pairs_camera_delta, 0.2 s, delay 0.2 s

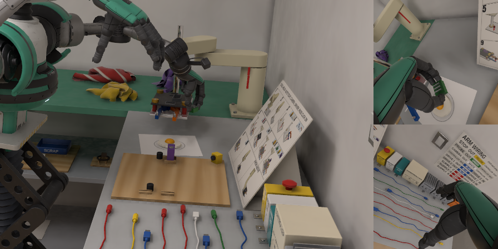R -114 -124 1195, -7 95 31, 100 9 -4, 96, tips 15 -12 123, 21 106 124, 4 106 125, -13 107 122, -28 104 102. L 19 -58 2001, -7 95 31, -54 23 -81, 25, tips 15 -27 124, 24 -67 125, 6 -67 125, -10 -42 56, -22 -42 51. Base. Camera 713, 8 -95 -31

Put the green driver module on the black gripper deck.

R: position x=+0 y=+0 z=+0 rotation rx=-0.1 ry=+0.0 rz=+0.0 thumb thumb_x=+0 thumb_y=+0 thumb_z=+0 index index_x=+0 index_y=+0 index_z=+0 middle middle_x=+0 middle_y=+0 middle_z=+0 ring ring_x=+0 ring_y=+0 ring_z=+0 little little_x=+0 little_y=+0 little_z=+0 | L: position x=-21 y=-40 z=+94 rotation rx=+0.8 ry=-9.6 rz=-3.0 grip=-15 thumb thumb_x=+2 thumb_y=-18 thumb_z=-6 index index_x=-1 index_y=+10 index_z=-2 middle middle_x=+0 middle_y=+9 middle_z=-3 ring ring_x=+0 ring_y=+1 ring_z=+0 little little_x=+1 little_y=+1 little_z=+1 | base forward=+0 left=+0 turn_left=+0.0
